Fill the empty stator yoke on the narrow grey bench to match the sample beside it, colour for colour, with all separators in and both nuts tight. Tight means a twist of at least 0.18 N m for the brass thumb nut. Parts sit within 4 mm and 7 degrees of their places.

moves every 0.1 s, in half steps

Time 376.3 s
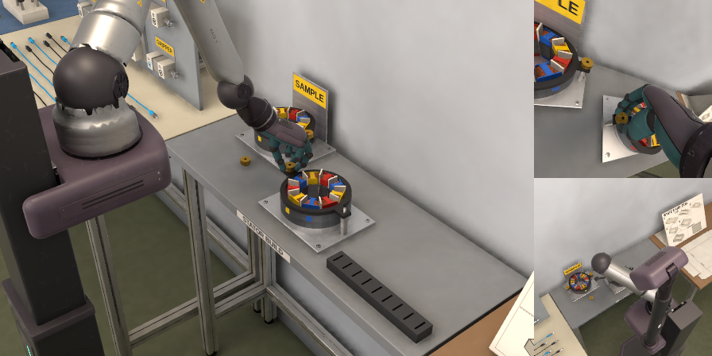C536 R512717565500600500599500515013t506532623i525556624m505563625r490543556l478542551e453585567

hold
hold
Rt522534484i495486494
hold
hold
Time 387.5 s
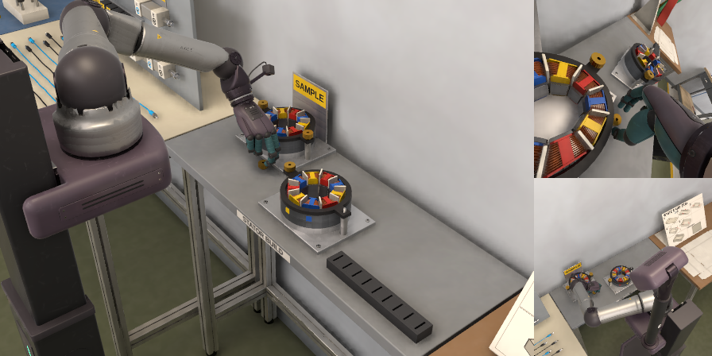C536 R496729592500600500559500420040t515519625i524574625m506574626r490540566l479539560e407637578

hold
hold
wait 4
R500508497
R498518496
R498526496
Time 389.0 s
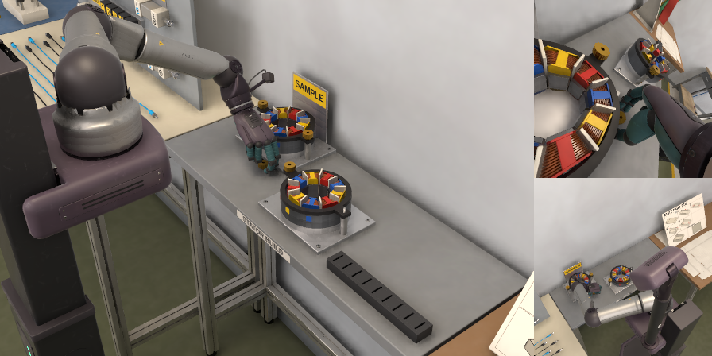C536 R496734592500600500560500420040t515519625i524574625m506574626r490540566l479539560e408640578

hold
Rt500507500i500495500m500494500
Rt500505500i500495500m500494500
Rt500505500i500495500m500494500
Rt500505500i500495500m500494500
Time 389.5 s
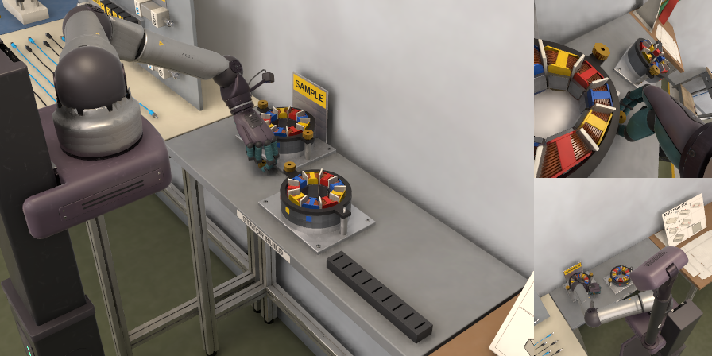C536 R496734592500600500560500420021t515528625i524565625m507564626r490540566l479539560e408640578

Rt500500499i500495500
Rt500500499i500494500m500499499
Rt500506498i499498499m500497498
Rt501512498i499499499m500496498r500500498l500500498
Rt501514497i499498498m500495498r500500497l501500497
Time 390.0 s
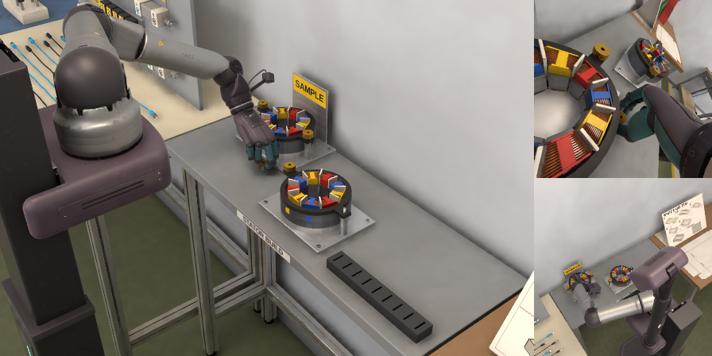C536 R496734592500600500560500420019t515529624i524564625m507563626r490540565l479539559e408640578

Rt501510498
Rr500500497l501501497
Rm499494498r500500497
Ri499496499l500500498
Rt500510497r500500497l500500498
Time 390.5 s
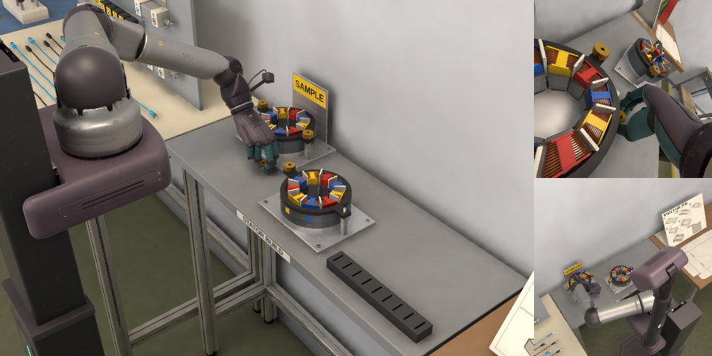C536 R496734592500600500560500420019t516530624i524564625m506563626r490540561l479540555e408640578

R500496497l500500498
R500486497i500495499r500501497l500501498
R500468497l500501498
R497436497t500511498
R496406496i499495499m500494498r499501499e479446500
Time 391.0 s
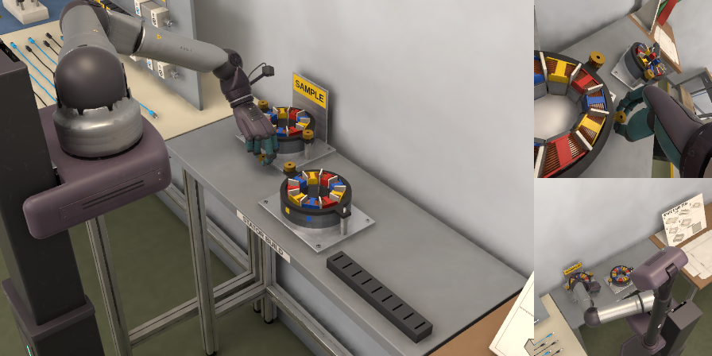C536 R496728592500600500560500420019t515530624i524563625m506563626r491541557l479541552e407636578

R495384493500496500500t500511497l500501499e469430496
R498382487500488500500t500512497r499501499e466428491
R507406474500460500500r500501499e460430485
R520440459500428500500r500502499e456426480
R528472448500402500500m500493497e476412481
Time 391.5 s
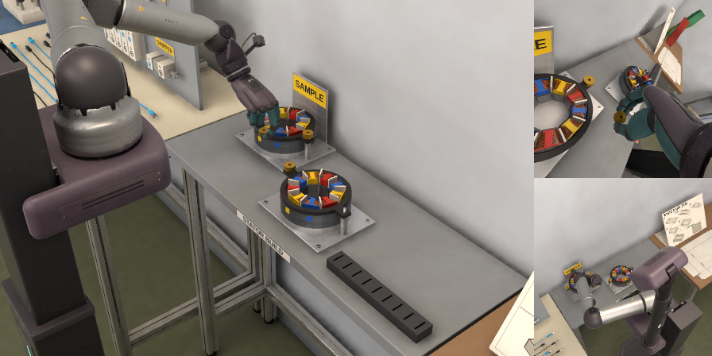C536 R498708588499600501579501439018t515530625i524564625m506563626r490543556l478542551e399621576

R534488444500392500500i499494498
R531496447499400499500
R529498453500412497500
R526498456500422497500
R525496460500424497500e725346441
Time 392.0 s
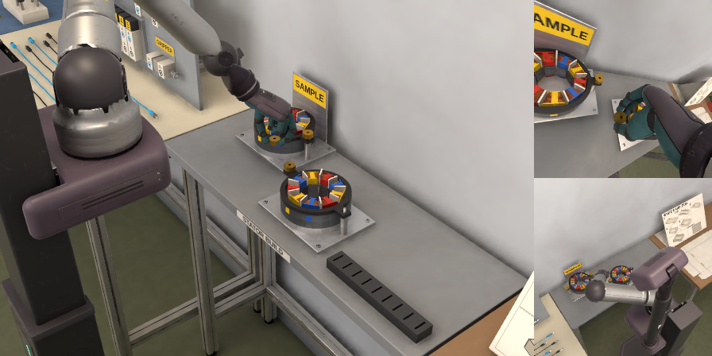C536 R504708577499600499600501503018t515530625i524563625m506563625r490543556l478542551e419590572

R525494463501422499500e722384423
R524494468503418500500e706420411
R524494468504412501500e696446396
R526494462504406501500e688464381
R527496457504406501500e670478373
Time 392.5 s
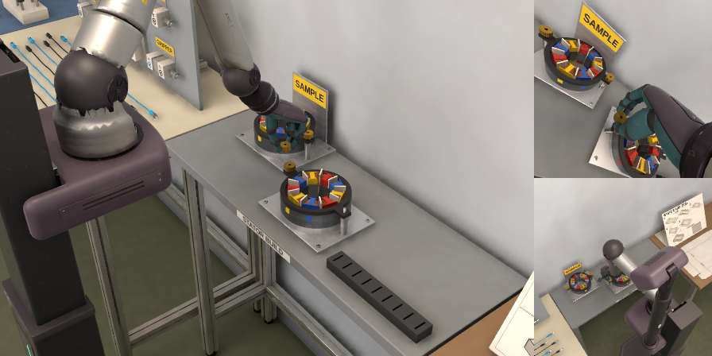C536 R510708570501600498578500562018t515530625i524563625m506563625r490543556l478542551e462572553

R527498455503410503500e648490372
R526498456503414503500e622498376
R526500456501416501500e600506386
R529500456501416501500e575514414
R530502452500414500500e550524456
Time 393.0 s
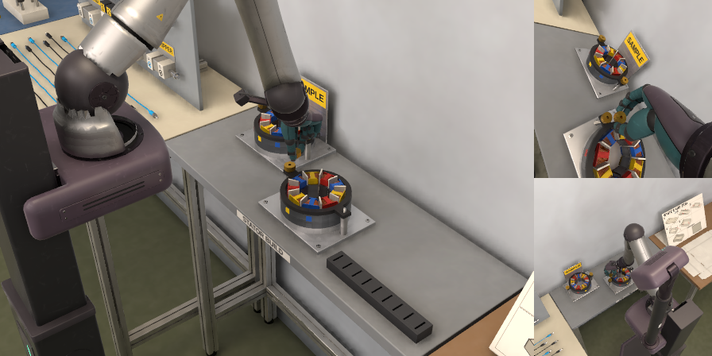C536 R515707563501600501531499595018t515530625i524563625m506563625r490543556l478542551e487571529

R533502449499406501500e538534488
R534504442499396501500e536544505
R535504437496390502500e537552509
R536504436496386502500
R538502437496386502500
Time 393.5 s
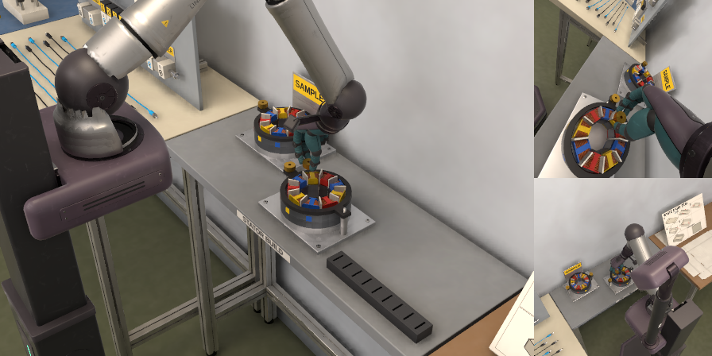C536 R522707552501600501456499590018t515530625i524563625m506563625r490543556l478542551e495579528

R539502438497386500500
R539502441497386500500
R538502443497386500500t501513496i499495499m500494498
R539502444497386500500e505560548
R539502444499386499500e487564574
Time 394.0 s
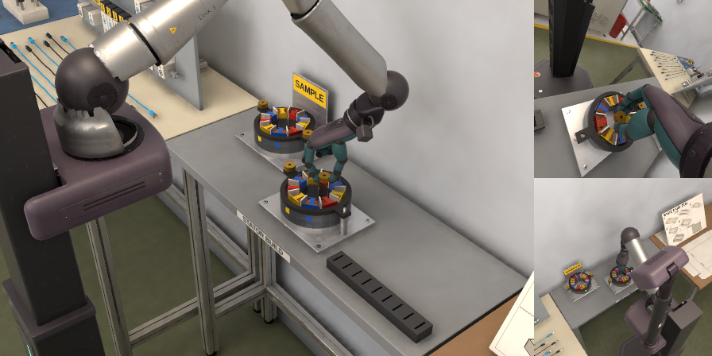C536 R530707539500600501404499526018t515530624i524563625m507563626r490543556l478542551e499590533

R539502444499384499500e467566597
R537502447499386499500e452568605
R537504450499388499500e442568604
R533510457497400497500e439568595
R525522469497428497500e450566573
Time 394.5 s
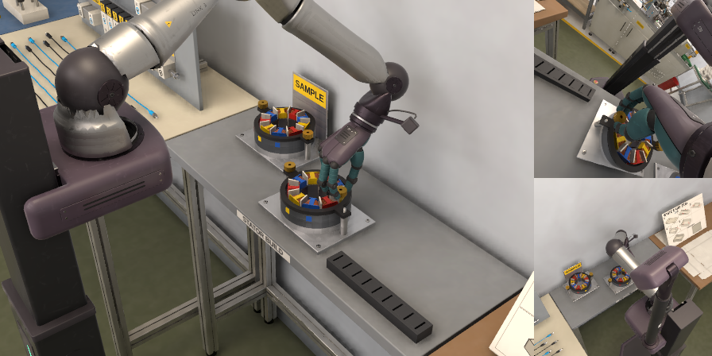C536 R538708527499600501418500443018t515530624i524564626m507563626r490543556l478542551e490603553

R516530482497456497500e469562550
R508524491e484542526
Re492520512
hold
hold
hold
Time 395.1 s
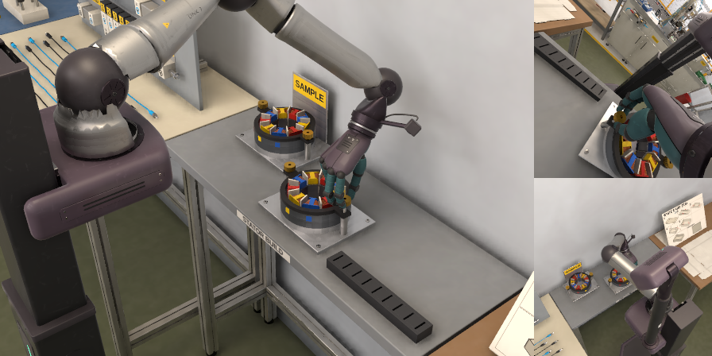C536 R539712526500600500426500432018t515530624i524564626m507563626r490543556l478542551e486611559

hold
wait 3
R500506500e500512503
R501510501e500522506
R501514501e499526507
R500514500e499526507
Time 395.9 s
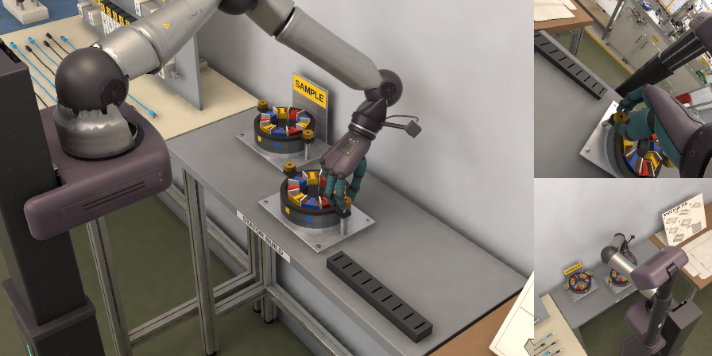C536 R540714526500600500426500432018t515530624i524564626m507563626r490543556l478542551e486613560

R499514499e496524507
R499512499e500516503
R499506499501500499500e501510501
hold
hold
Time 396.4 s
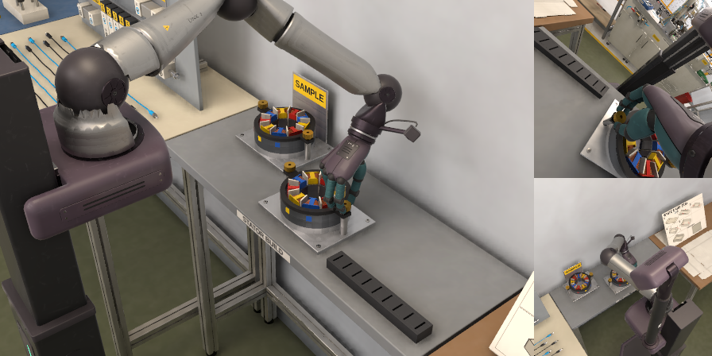C536 R540716527500600500426500432018t515530624i524564626m507563626r490543556l478542551e485616561

hold
hold
R500500497500512500500t502514496i499493498m499492497
R500502497500528500500m499491497
R500502497500560500500
R500502497500590500500
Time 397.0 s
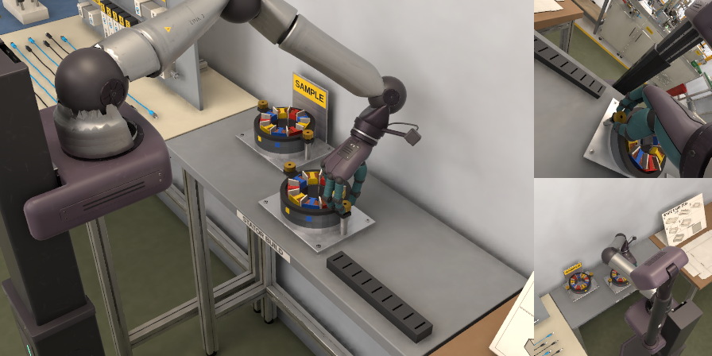C536 R540716526500600500420500440018t515530624i524563625m506563626r490543556l478542551e488617558

R498502496503618500500t501515496i499493498m500492497
R498502496503632500500
R497502497503642500500
R497502497501644501500
R499500499501646501500
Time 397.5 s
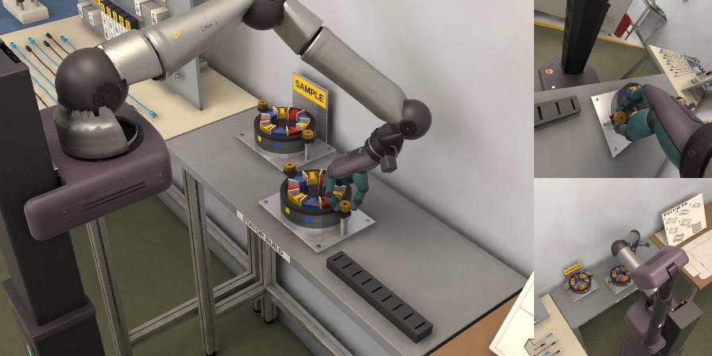C536 R540716526500600500407501535018t515530625i524562625m507563626r490543556l478542551e500614545

R499502499501646501500
R499502499500646500500
R499500501501646499500
R499500501501646499500
R499502501501644499500
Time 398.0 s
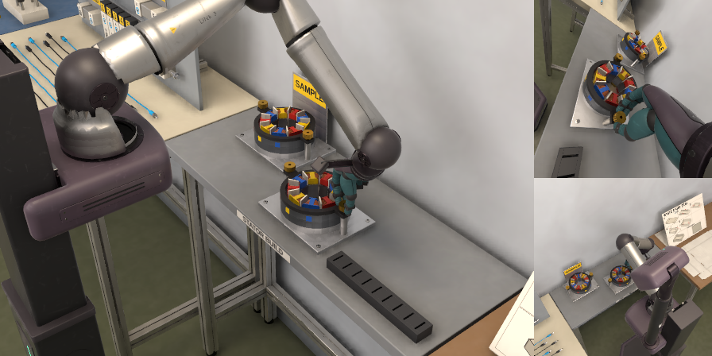C536 R540716526500600500477500597018t515529625i524562625m507562626r490543556l478542551e500603540

R500502500500644500500
R500500500500644500500e456448528
R500500500500646500500
R500502500500646500500m499495498e432464557
R499502499500646500500
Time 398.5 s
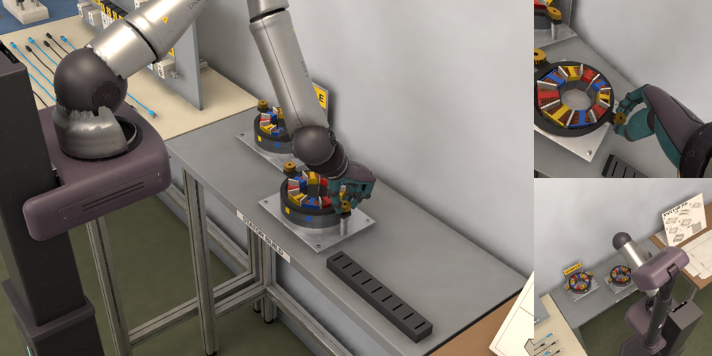C536 R540716526500600501582500558018t515528625i524561625m506561625r490543556l478542551e491591545

R500500497499644499500e407492586
R500500497497644500500
R500500497497644500500
R499502499500646500500t502518495i499497499m500496499
R499502499500646500500e416576581
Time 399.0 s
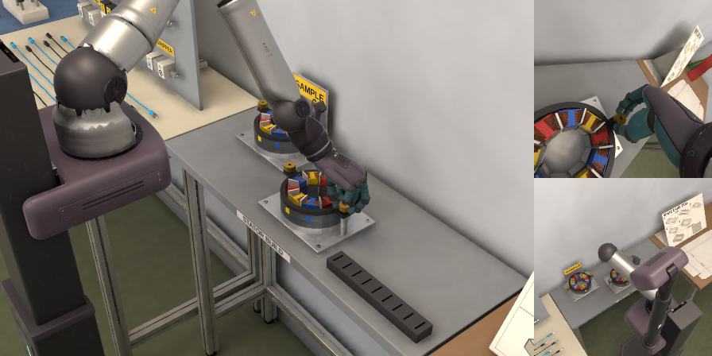C536 R540716526500600500590500456018t514528625i524560625m506561625r490543556l478542551e472593563

R499502499500646500500
R499500499497646500500e486584536
R499502499497644500500
R499502499499644501500
R499502499499644501500
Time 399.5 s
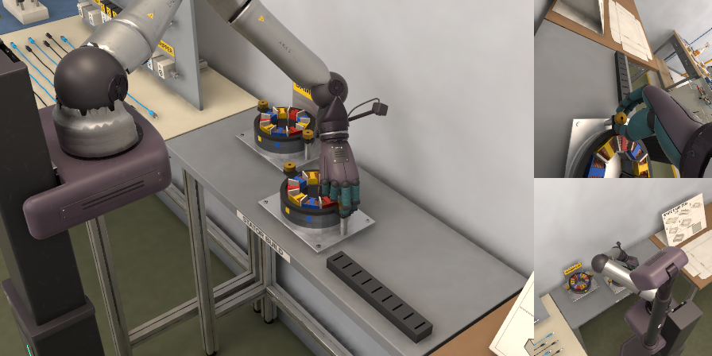C536 R540717526501600501513501401018t513529625i523561625m506562626r490543556l478542551e469608570

R499502499500644503500t505517495m500493498
R500500497500636503500
R500500497502622504500
R500500497500594503500
R498500496500566503500
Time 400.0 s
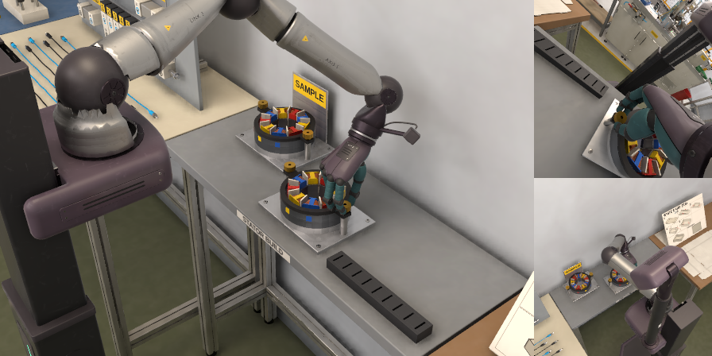C536 R540717526501600500424501435018t515530624i524562625m506563626r490543556l478542551e488615558

R498500496501536501500
hold
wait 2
Rt502512497m500494498
Rt500504499i500498499m500498499
Rt500499500i500501500m500501500
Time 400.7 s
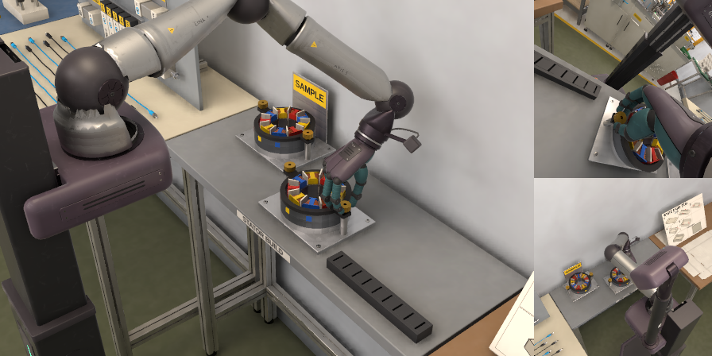C536 R539717526500600500411500453019t515529625i524562625m506563626r490543556l478542551e491616555

R499502499t500497500i500504500m500504500
Rt500496500i500506500m500505500
Rt500494499i500507500m500508499r500498503l501498502
Rt500496499m500505499l500499503
Rt500498500r500498507l501498506
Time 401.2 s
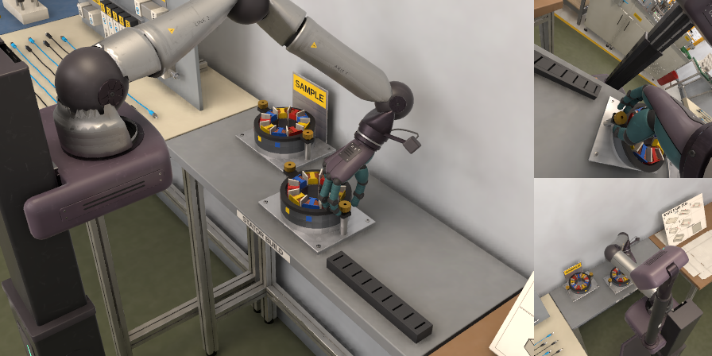C536 R539717526500600500412500453033t515523624i524570625m506571625r490541559l478541553e491616555

R500498497500498500500r500500504l500499504
R500496497500488500500m500499500r500500503
R500494497500470500500r500500502l500500502
R499492499500440500500r500500502
R499488499500410500500r500500502e433488553
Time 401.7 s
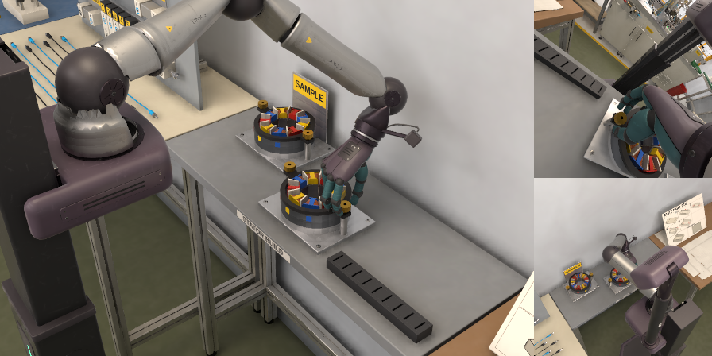C536 R540716526500600501424500435033t515523624i524571625m506570625r490541564l478540558e489615558

R499486499500384500500r500500502l500500501e411476563
R499486499499366499500
R499488499499358499500r500499501l500500501
R499494499499354499500
R499496499499354499500
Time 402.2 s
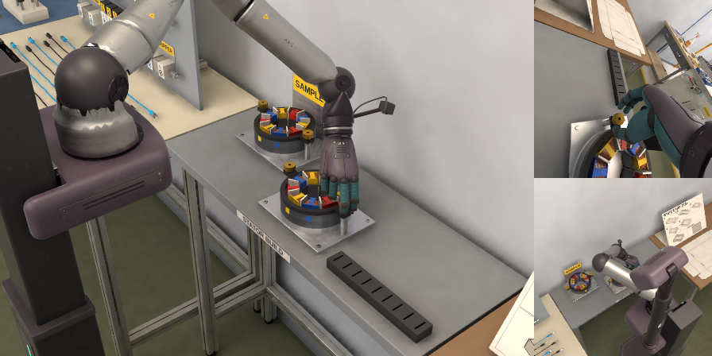C536 R540714526500600501513501401033t515523624i524571625m506570625r490540566l478540559e469607569

R500498497499354499500
R499498499499354499500
R497498497500354497500
R499498499501356499500
R497498500501356499500e598438403
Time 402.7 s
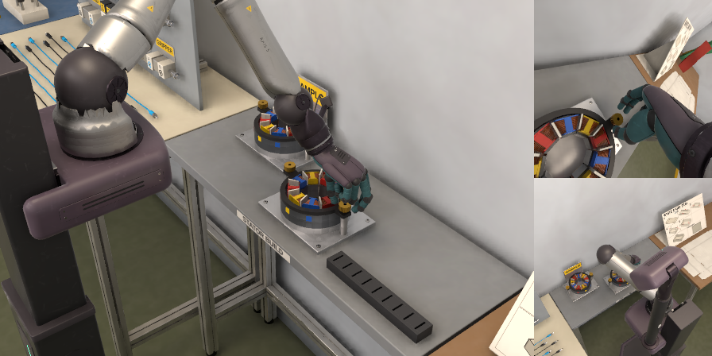C536 R540714526499600499594500465033t515523624i524571625m506570625r490540566l478540559e471591562

R499498501501354499500
R496498502503354500500e603480394
R496498502504354501500
R493498499504354501500e586516413
R494498497504354501500
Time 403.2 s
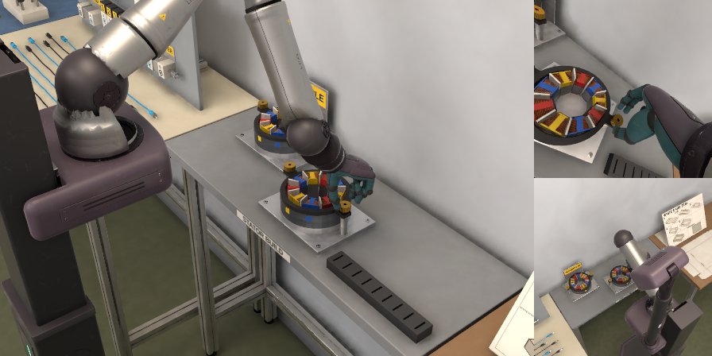C536 R540714527501600499575500566033t515523624i524571625m506570625r490540566l478540559e491586542

R494500495503356503500
R495500493503356503500
R497500492500356503500e541560481
R497500492500354503500e532566497
R498500493499354501500
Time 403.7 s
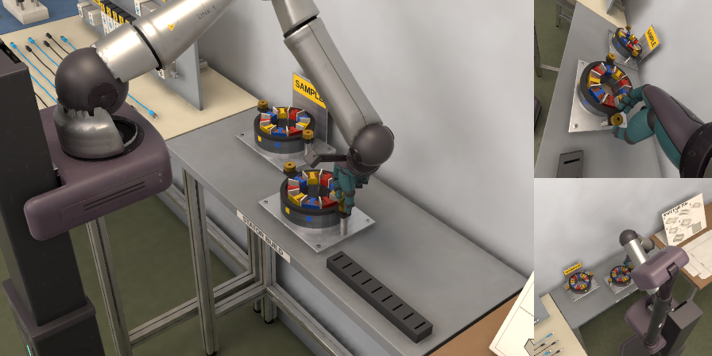C536 R540714527501600500488500599033t515523624i524571625m506570625r490540566l478540559e501596535

R498500493499356501500
R498500496499356501500
R498500496499356501500
R500500497499356501500
R501502499500356500500
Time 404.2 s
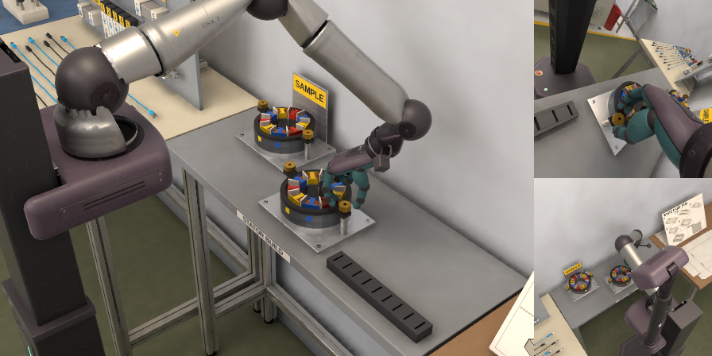C536 R539714526501600500403501526033t515523624i524571625m506570625r490540566l478540559e501608541

R501506499500356500500
R499508499499364501500
R500510500499376501500e439518571
R500508500497404500500e441522565
R500506497499434499500e452518551
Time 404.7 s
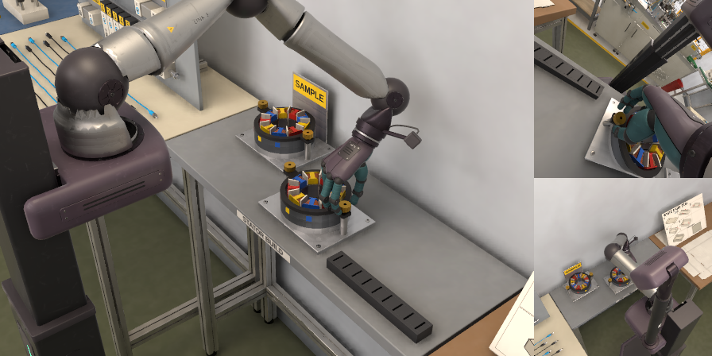C536 R539716526500600500420500441033t515523624i524571625m506570625r490540566l478540559e491613555

R500504497499464499500
R500500497500484500500
hold
R500500497
hold
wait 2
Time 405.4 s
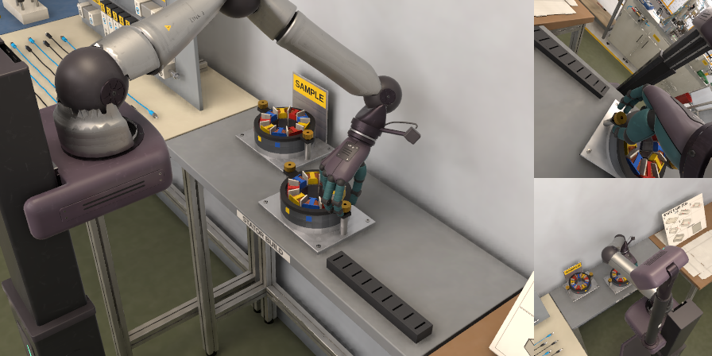C536 R540717526500600500427500432033t515523624i524571625m506570625r490540566l478540559e487614559

Rt500505500i500496500m500495500
hold
Rt500505500i500496500m500495500
Rt500505500i500496500m500495500
Rt500505500i500496500m500495500
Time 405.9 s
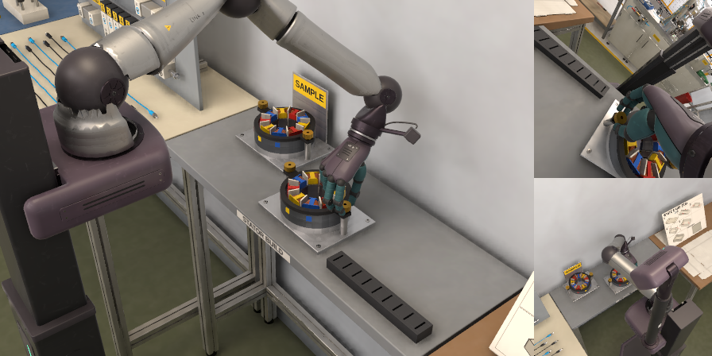C536 R540717526500600500426500432021t515528625i524565625m506564625r490540566l478540559e487614559

Rt500499500i500496500m500495500
Ri500496500m500500499
Rt500505499i499500500m500498499
Rt501512497i499499499m500496498r500500499l501500499
Rt501516496i499495498m500493498r500500497l501500497
R500498497500502500500t501511497m500494498
R498498496500514500500r500500497
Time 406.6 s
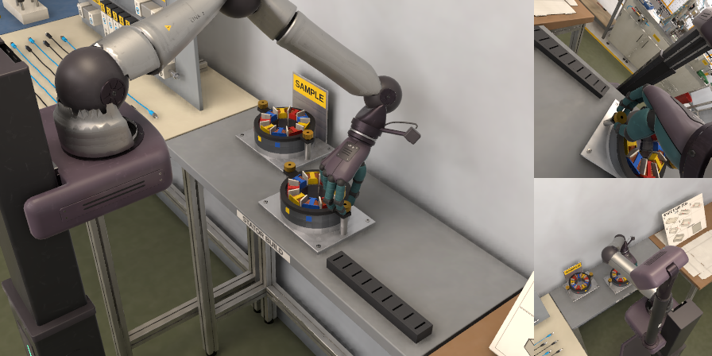C536 R540717526500600500426500432018t514530624i524563625m506562625r490540563l479540557e487614559

R500498497500530500500t501511498m500494498r500500497l501500498
R500498497500560500500l501501498
R499498499500590500500t502512497m500493497r500500497l500500498
R499500499500618500500r500500497l500500498
R499500499500634500500t503514496m499492497l500500498
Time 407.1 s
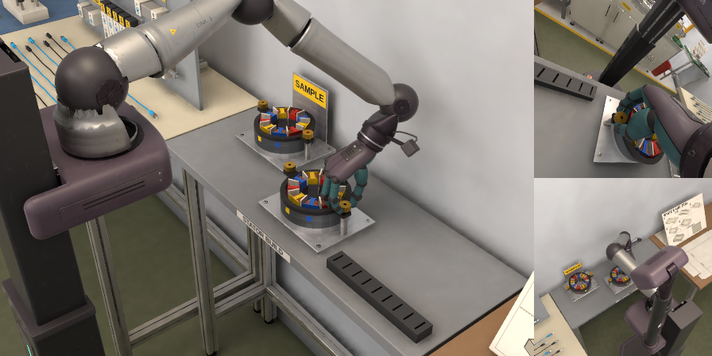C536 R540717526500600500406500465018t514529625i524563625m507562625r490540560l479540554e495615552

R499498499501642501500t503515496i499494499m499492497r500501498l500501498
R499498499503644500500i499494498l500501498
R499498499503646500500r500501499
R499498499501646499500r500501499l500501499
R500498500500646500500
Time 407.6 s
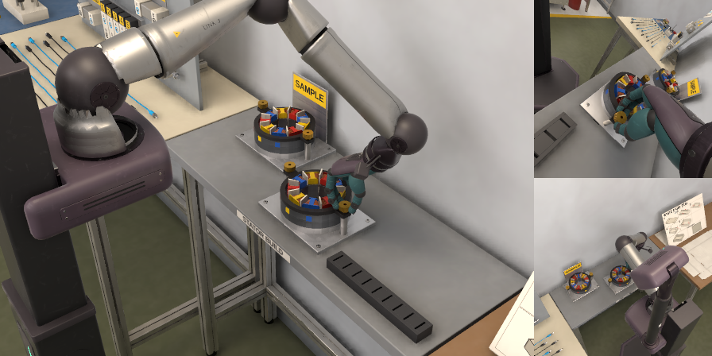C536 R540717526500600500430500572018t515530625i524563625m506562625r490541557l478541551e502609540

R500498500501646501500
R500498500503646500500r499501499
R500498500501646499500
R499498501500644500500
R499498501500644500500t500515495r500501499
